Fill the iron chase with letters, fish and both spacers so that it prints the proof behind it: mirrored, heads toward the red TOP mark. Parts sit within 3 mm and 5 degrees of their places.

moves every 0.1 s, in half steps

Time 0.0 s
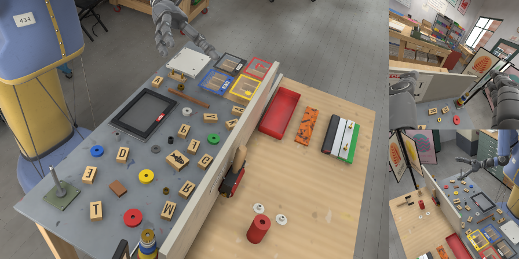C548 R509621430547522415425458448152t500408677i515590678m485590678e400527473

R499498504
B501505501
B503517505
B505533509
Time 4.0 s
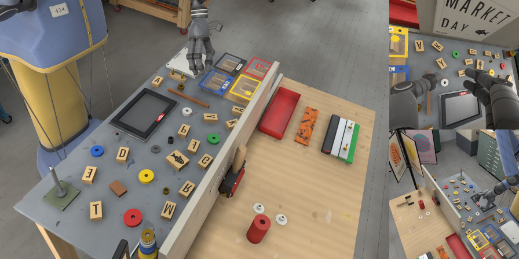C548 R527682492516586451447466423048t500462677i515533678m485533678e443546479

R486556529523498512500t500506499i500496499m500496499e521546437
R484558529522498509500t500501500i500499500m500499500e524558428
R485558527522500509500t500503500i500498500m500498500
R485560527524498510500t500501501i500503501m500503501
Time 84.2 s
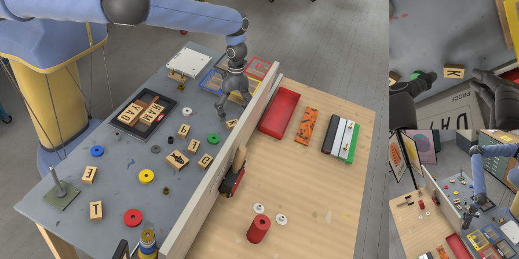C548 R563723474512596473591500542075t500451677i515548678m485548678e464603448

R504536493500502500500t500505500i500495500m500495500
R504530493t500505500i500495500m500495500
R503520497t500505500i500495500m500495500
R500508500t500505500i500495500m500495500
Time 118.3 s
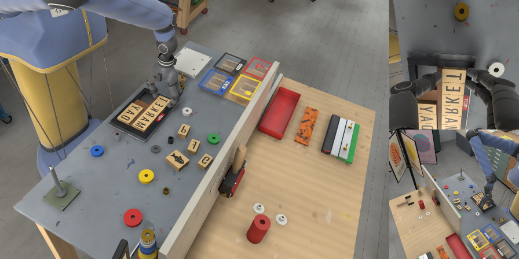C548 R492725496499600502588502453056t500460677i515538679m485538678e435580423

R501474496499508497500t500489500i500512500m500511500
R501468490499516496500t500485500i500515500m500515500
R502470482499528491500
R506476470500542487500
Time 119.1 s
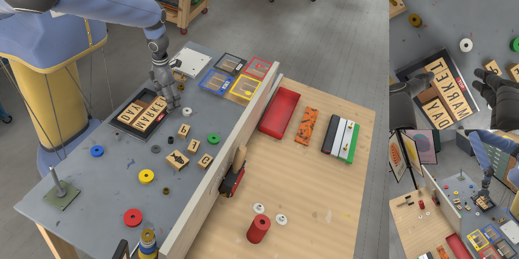C548 R494717483516599499546492411088t500444677i515554679m485554678e421578411

R509498453506568481500e463522458
R509502453508568482500e466524462
R509504453509566484500e469526465
R510498451511566485500e467524466
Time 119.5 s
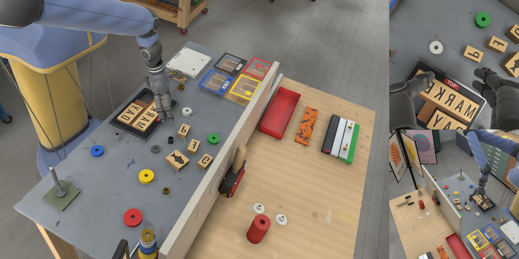C548 R497718471527596495495496400088t500444677i515554679m485554678e414583403

R510490451513566485500e466518470
R509488453514566488500
R511488453516564490500
R512490451517564493500
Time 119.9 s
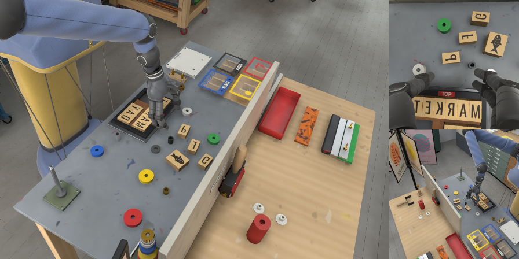C548 R499716459532594491447510416088t500444677i515554679m485554678e407586397

R512492451516566495500e480514483
R512492451517566499500e485512487
R514492452518564502500e487516487
R514496450518566504500e492520487
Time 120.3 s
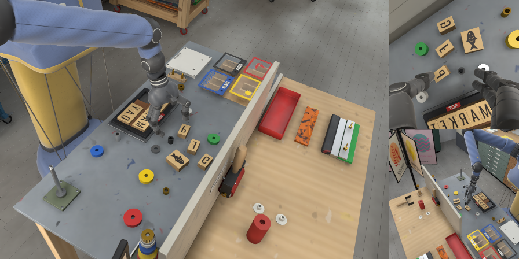C548 R502715448528595489414520454088t500444677i515554679m485554678e403589394

R512500449520566504500e497522491
R512502449519566506500
R514502450516566509500
R514504452515568511500
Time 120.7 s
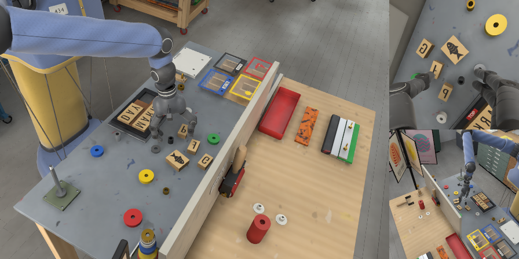C548 R505715436518598492402518506088t500444677i515554679m485554678e403593392

R514506452515568511500
R513510454513562513500e517526499
R512512458511556512500e522524503
R511518468507546511500
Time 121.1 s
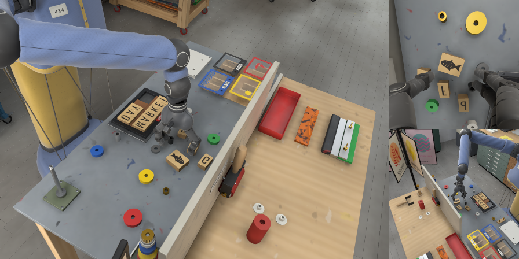C548 R507718425506600497415506553088t500444677i515554679m485554678e406599392

R506520475505534510500
R504518487503522505500
R502514494499512502500
R500506500499504502500
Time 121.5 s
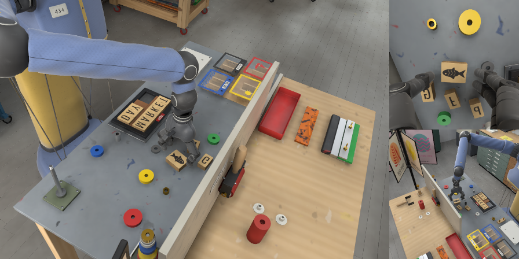C548 R508723421500600500427500568088t500444677i515554679m485554678e409603392

R499500502
hold
hold
R499508504t500504500i500496500m500496500
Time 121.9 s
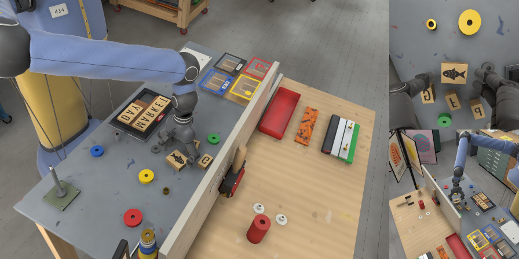C548 R508723421500600500427500568088t500444677i515554679m485554678e410604392

R497518501t500505500m500495500
R497522501i500496500
R499520502t500505500i500495500m500495500
R499514504t500505500i500495500m500495500
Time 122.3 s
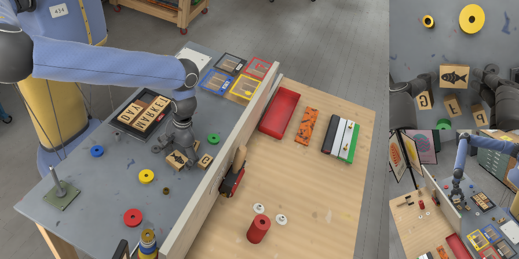C548 R508729421500600500427500568076t500450677i515549679m485548678e410607391

R499506504t500505500i500495500m500495500
Rt500505500i500495500m500495500
Rt500505500i500495500m500495500
R501498503t500505500i500495500m500495500
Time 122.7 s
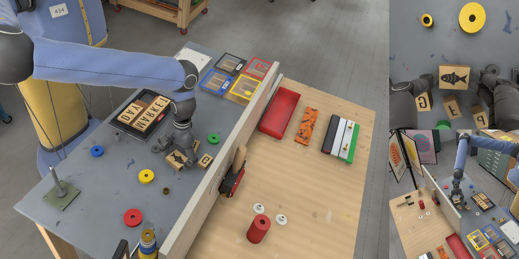C548 R508729421500600500427500568066t500455677i515544679m485544678e410607391

Rt500500499i500495500m500499500
Rt500502499i500498499m500498499
R499496504t500506499i500496499m500496499
R499490504t500511499i500495499m500494499
R499482502i500494499m500493499
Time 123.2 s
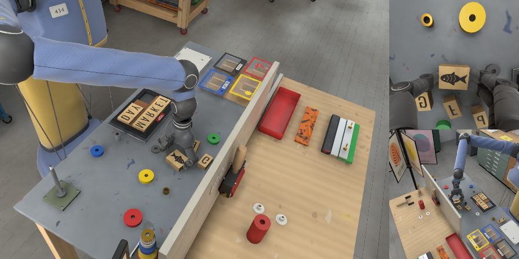C548 R508729421500600500427500568064t500456677i515543678m485543678e410607391

R498466506499502497500i500493499
R494450513497506495500m500492499e484474499
R487442527495512490500t500510498
R481444544492518485500
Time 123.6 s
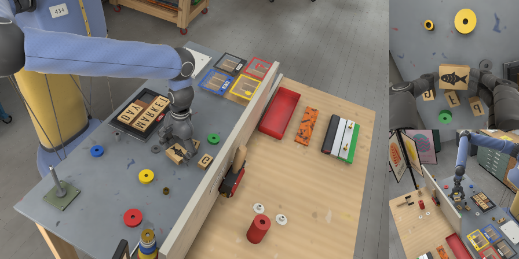C548 R507720424504600498430505571064t500456677i515543678m485542678e406602391

R472456560494526481500
R466472577495534477500
R461484588499538477500e478498491
R460490596505540478500
